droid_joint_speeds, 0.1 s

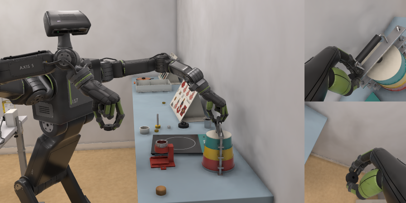R joints 137 66 -120 105 99 -63 17, 488 -300 350, 1 -1 -100, 94 35 1, 21, tips 16 28 124, 25 63 126, 6 64 125, -11 43 56, -22 42 51. L joints 96 56 -100 91 -117 60 -127, 591 327 191, 0 2 -100, -99 -16 0, 8, tips 11 -37 122, 22 -56 123, 7 -62 124, -10 -43 56, -22 -42 51. Torso joints 459. Base. Camera 1086 -1016 664, -51 82 -26, 85 52 -3

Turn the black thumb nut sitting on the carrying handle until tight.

[0.00, 0.00, 0.00, 0.00, 0.00, 0.00, 0.00, 0.94, 0.000, 0.000, 0.000, 0.000, 0.000, 0.000, 0.000, 0.000, 0.000, 0.000, 0.000, 0.000, 0.000, 0.000, 0.000, 0.00, 0.00, 0.00, 0.00, 0.00, 0.00, 0.00, 1.00, 0.015, 0.013, 0.002, 0.000, 0.000, 0.000, -0.005, -0.014, 0.010, 0.000, 0.000, 0.000, 0.000, 0.000, 0.000, 0.000, 0.000, 0.000, 0.00]
